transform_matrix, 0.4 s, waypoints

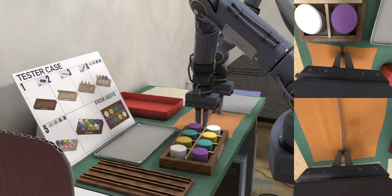R 436 -206 13, 0 0 -100, 100 4 0, 11. L 427 -18 13, 0 0 -100, 100 5 0, 12. Base. Camera -7 1102 472, 48 -83 -28, -87 -50 -2
right matrix: -0.043 0.999 -0.001 0.436 0.999 0.043 0.001 -0.206 0.001 -0.001 -1.000 0.013; gripper: 0.011
left matrix: -0.053 0.999 -0.001 0.427 0.999 0.053 -0.004 -0.018 -0.004 -0.001 -1.000 0.013; gripper: 0.012
base: 0.000 0.000 0.000

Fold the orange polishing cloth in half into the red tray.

right matrix: -0.043 0.999 -0.004 0.436 0.999 0.043 0.004 -0.206 0.004 -0.004 -1.000 0.011; gripper: 0.006
left matrix: -0.057 0.998 -0.009 0.428 0.998 0.057 -0.001 -0.018 -0.001 -0.009 -1.000 0.012; gripper: 0.006
base: 0.001 0.000 0.000
